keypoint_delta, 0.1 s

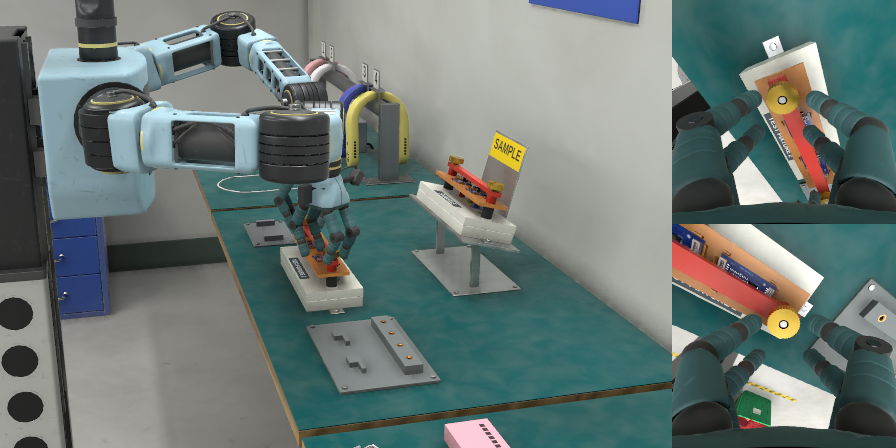R -22 531 1472, 0 100 0, 72 0 -70, 38, tips 19 -27 131, 19 28 131, -19 27 131, -19 -27 131. L -56 531 1651, 0 100 0, 99 0 -14, 38, tips 19 27 131, 19 -27 131, -19 -27 131, -19 27 131. Base. Camera 1436, 0 31 95, 100 0 0

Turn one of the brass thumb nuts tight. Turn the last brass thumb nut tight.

R511500495479499468520499532t500500500i500500500m500500500r500501500 L511502501497499535500499464t500500500i500499500m500500500r500500500 B500500500
